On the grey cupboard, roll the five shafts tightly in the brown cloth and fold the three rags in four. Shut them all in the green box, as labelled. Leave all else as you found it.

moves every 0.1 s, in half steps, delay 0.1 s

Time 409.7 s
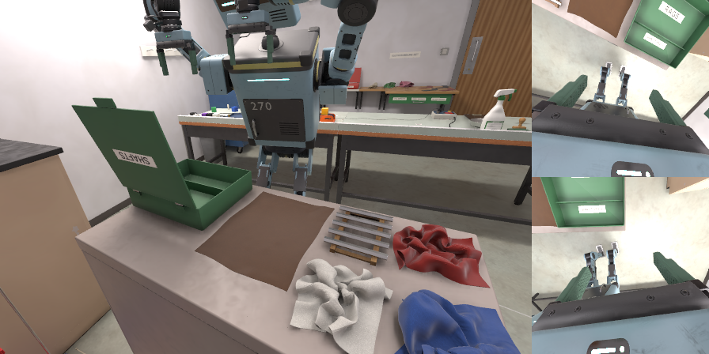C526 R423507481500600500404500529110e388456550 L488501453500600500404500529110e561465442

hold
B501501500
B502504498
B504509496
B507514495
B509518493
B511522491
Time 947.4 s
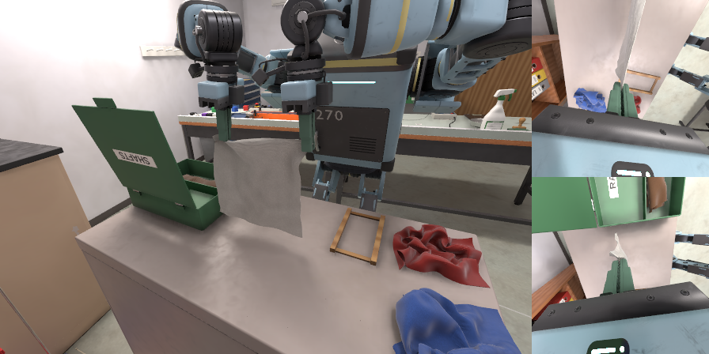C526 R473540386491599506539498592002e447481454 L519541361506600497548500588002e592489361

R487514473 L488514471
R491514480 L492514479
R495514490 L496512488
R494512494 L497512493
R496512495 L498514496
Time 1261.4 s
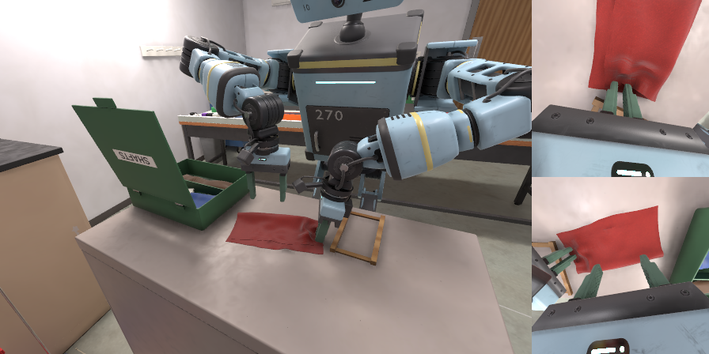C526 R497578382500600500403500525067e452496439 L529602370480598504521500598011e609519351

L500500500
hold
hold
hold
hold
hold
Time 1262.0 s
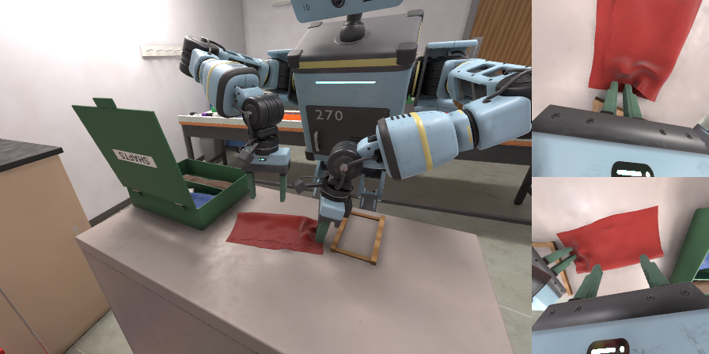C526 R497578382500600500403500525067e452496439 L529602370480598504521500598011e609519351

hold
L500502500
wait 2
L500502500502500501504
L499502497
L500504496500500500505
L499504494
L499502494500500500504
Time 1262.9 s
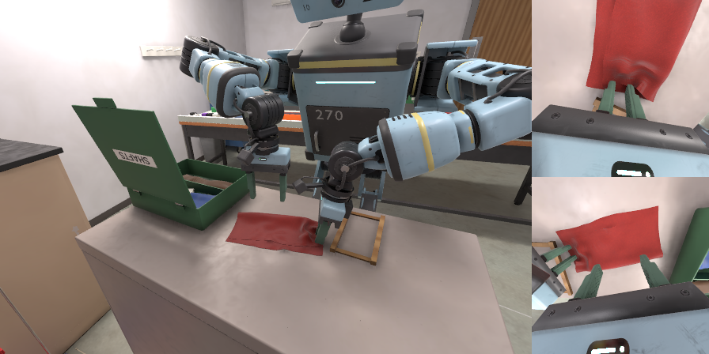C526 R497578382500600500403500525067e452496439 L529602369479598504521500598019e609519351

hold
L499504494501500498504
L499504494
L499502494500500500505
L499502494
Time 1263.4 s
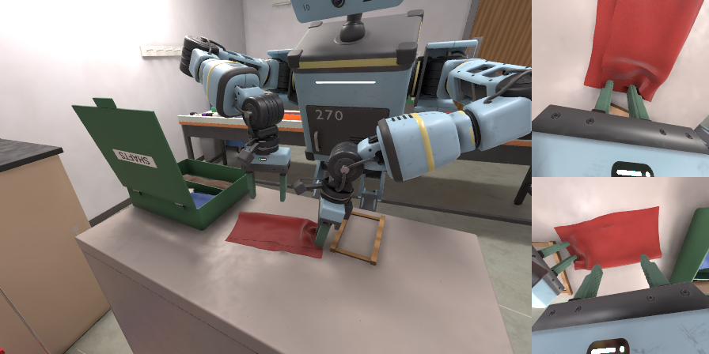C526 R497578382500600500403500525067e452496439 L528602368480598505522500598031e609519351

L499502494500500500504
L499504494
hold
L499502497
hold
hold
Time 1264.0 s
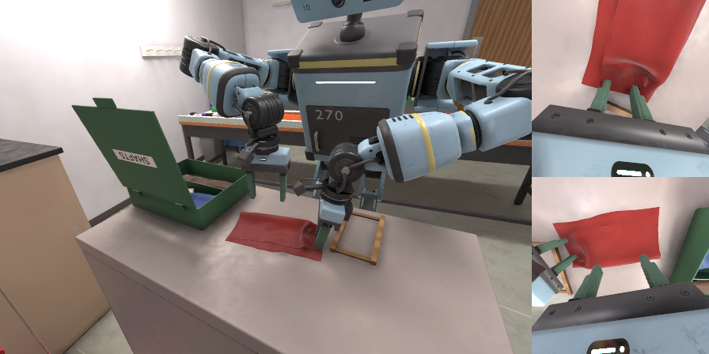C526 R497578382500600500403500525067e452496439 L528602367480598504522500598035e609520351

hold
L503490499
L504478498
L502472497
L504470498502502501503
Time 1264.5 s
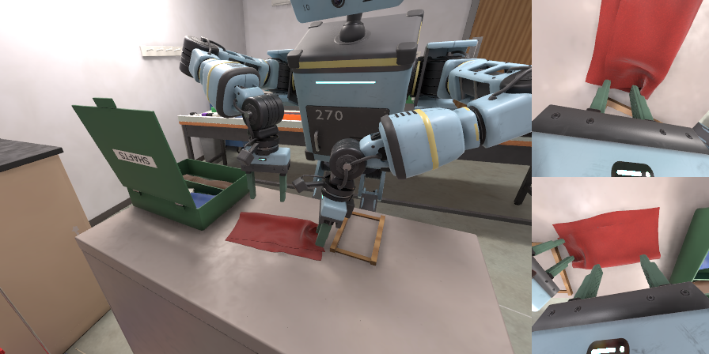C526 R497578382500600500403500525067e452496439 L528599366480598504522500598035e610518351

L517456487503508507503
L531442477504514512500
L538438474506516513500e573474496
L539438472506518513500
L537436471506518513500
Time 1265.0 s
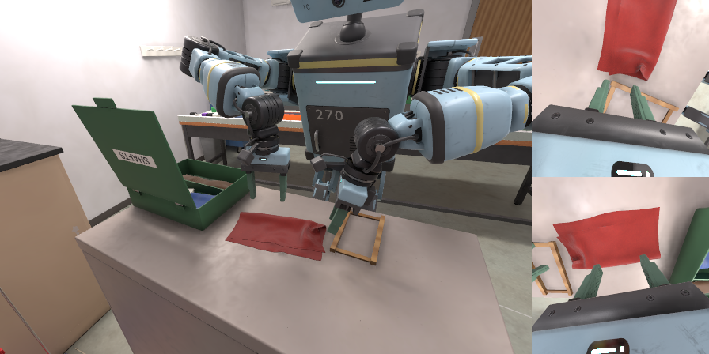C526 R497578382500600500403500525067e452496439 L535585361472595510532499595038e622513350

L538438474506518513500
L538438474506518513503
L535442475504518512500
L520464484502512508500
L506488494
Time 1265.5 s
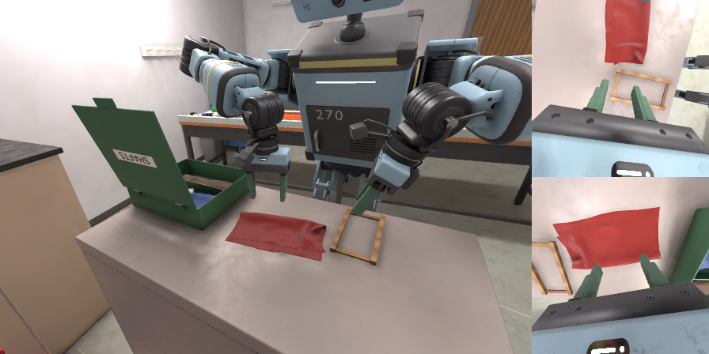C526 R497578382500600500403500525067e452496439 L545569354463591520547500588041e640511352

hold
hold
hold
hold
R506520494500504500503
R511538486500506500500
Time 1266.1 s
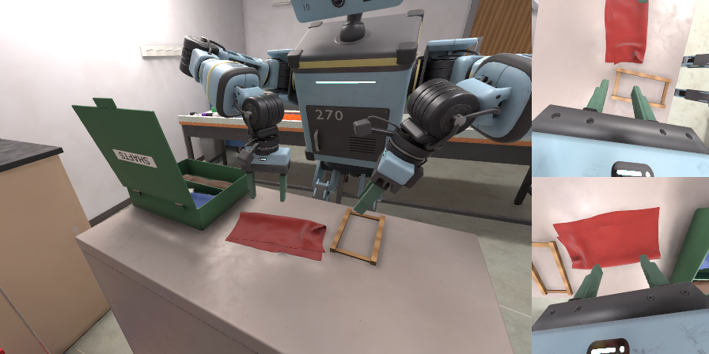C526 R497578382500600500403500525069e452496439 L545568354463591520548500588041e642511352

R513546482500506500500
R513544482500508500500
R515546484500508500500
R514544485500508500500
R508536491500504500503e516516482
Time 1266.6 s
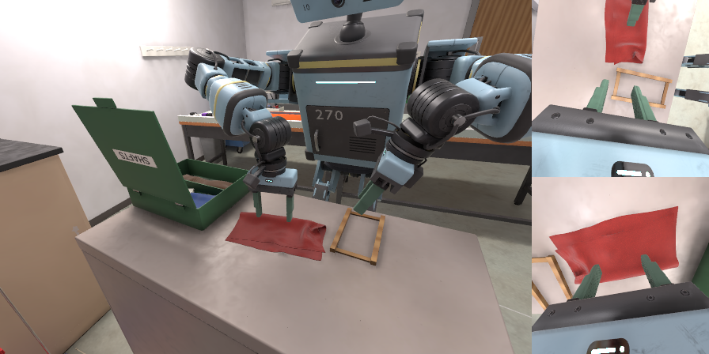C526 R501591378500600500405500532070e456503432 L545568354463591520548500588041e642511352

R503528495 Le500496500
R502524497499500502500
R500522496
R501514498
hold
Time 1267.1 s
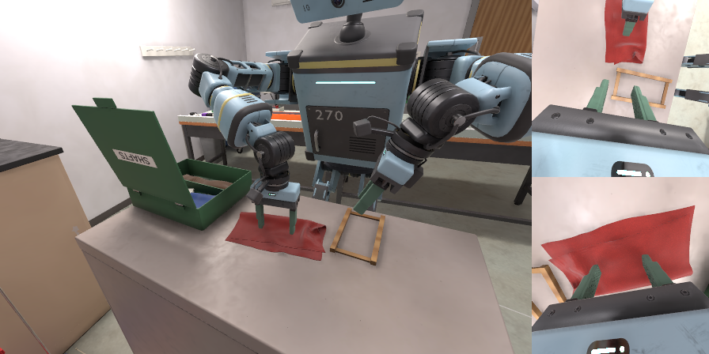C526 R502598376500600500406500533073e459508429 L545568354463591520548500588041e642510352

R500500500
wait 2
R500504500
R500508500
R500508500
R500508500
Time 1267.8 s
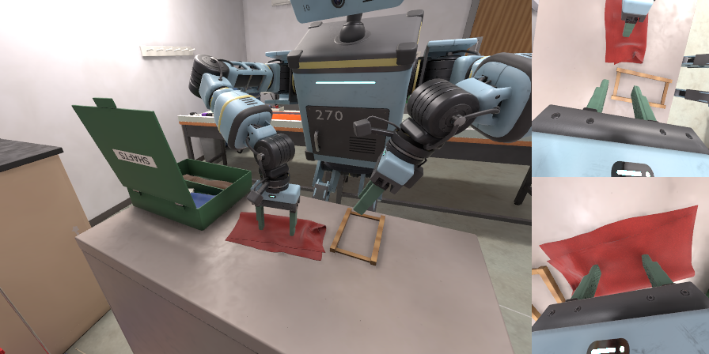C526 R502600376500600500406500533073e459508429 L545568354463591520548500588041e642510352

R500508500
R500508500
R498508499
R500510500501500498500
R500510500501500498497
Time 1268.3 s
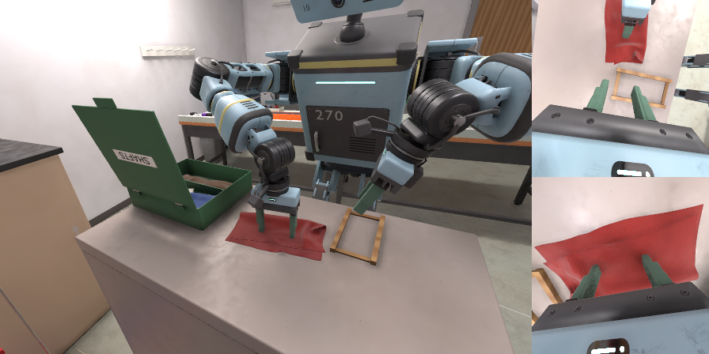C526 R502602376500600500406500533073e459510428 L545568354463591520548500588041e642510352

R500500500500500500500
hold
hold
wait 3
R500502500500500500503
hold
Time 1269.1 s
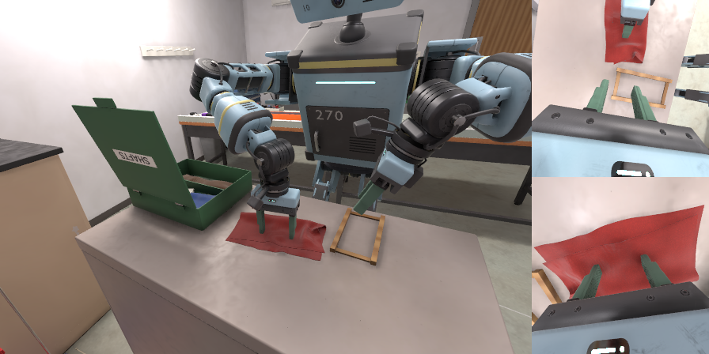C526 R502602376500600500406500533070e459510428 L545568354463591520548500588041e642510352

R500504500
R500506500500500500497
hold
R499508502
R499508502500500500496
R499506502500500500509
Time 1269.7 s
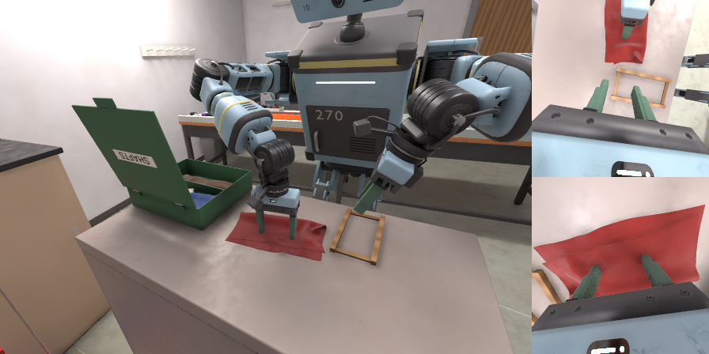C526 R502602376500600500406500533071e459510428 L545568354463591520548500588041e642510352

R500506500501500498497
R500508500
hold
R501506503500500500500
R501506503500500500494
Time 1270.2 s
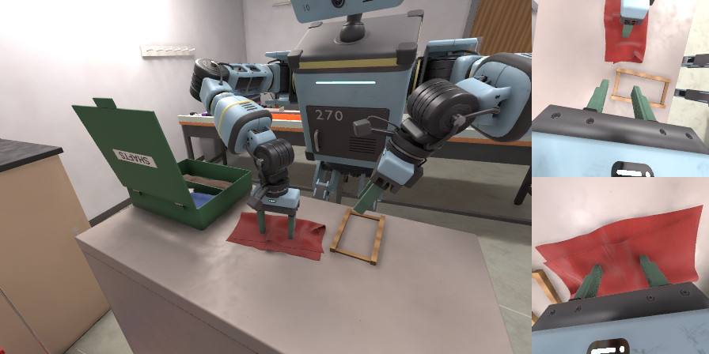C526 R502602376500600500406500533067e459510428 L545568354463591520548500588041e642510352

R500508500
R500508500500500500496
hold
R499506502500500500494
hold
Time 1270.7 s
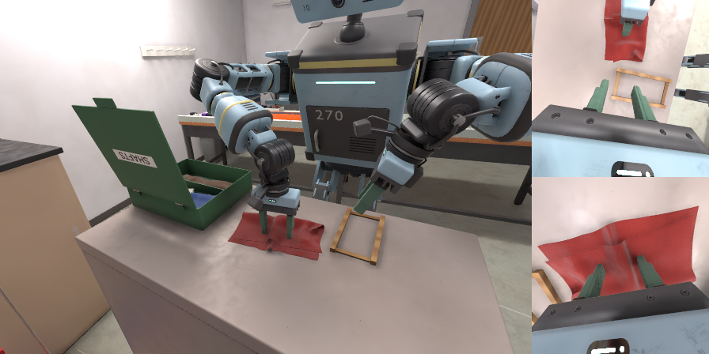C526 R502602376500600500406500533052e459510428 L545568354463591520548500588041e642510352

R499508502501500498496
hold
R500506500500500500495
hold
R500508500500500500495
